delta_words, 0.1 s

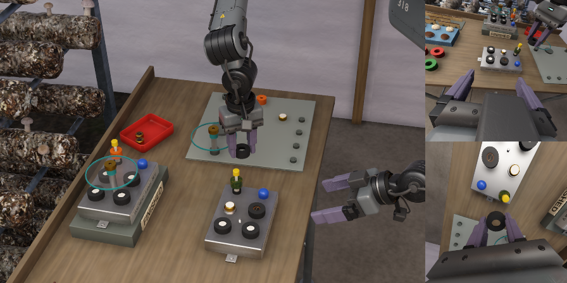R 27 974 1225, 0 100 -1, -95 0 -30, 39. L 195 949 1005, -81 50 30, 35 0 94, 94. Base. Camera 1111, -3 61 79, 100 5 0

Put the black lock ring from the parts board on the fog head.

R left 14 up 11 near 46 ccw 5 close 10 L right 0 B500500500
